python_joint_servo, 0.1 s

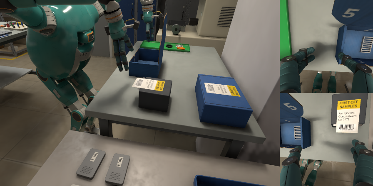R joints 139 89 -101 99 -66 73 -65, 552 -286 1000, 22 21 -95, 20 -96 -17, 126, tips 0 -75 146, 12 74 147, -12 74 147. L joints 149 61 -108 103 -67 74 -15, 514 119 977, 14 2 -99, 19 -98 1, 62, tips 0 40 146, 12 -39 147, -12 -39 147. Torso joints 380. Base. Camera 822 -882 1246, -28 79 -54, 93 35 3
right.servo_j([2.433, 1.557, -1.771, 1.732, -1.149, 1.274, -1.128])
right.gripper.move(0.126)
right.move_thumb(0.000, -0.075, 0.146)
right.move_index(0.012, 0.074, 0.147)
right.move_middle(-0.012, 0.074, 0.147)
left.servo_j([2.603, 1.062, -1.893, 1.805, -1.162, 1.290, -0.254])
left.gripper.move(0.062)
left.move_thumb(0.000, 0.040, 0.146)
left.move_index(0.012, -0.039, 0.147)
left.move_middle(-0.012, -0.039, 0.147)
torso.move(0.380)
base.move(0.000, 0.000, 0.000)

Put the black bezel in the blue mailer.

right.servo_j([2.428, 1.555, -1.773, 1.731, -1.150, 1.270, -1.129])
right.move_thumb(0.000, -0.076, 0.145)
left.servo_j([2.584, 1.198, -1.925, 1.807, -1.168, 1.326, -0.372])
left.move_middle(-0.012, -0.040, 0.147)
torso.move(0.381)
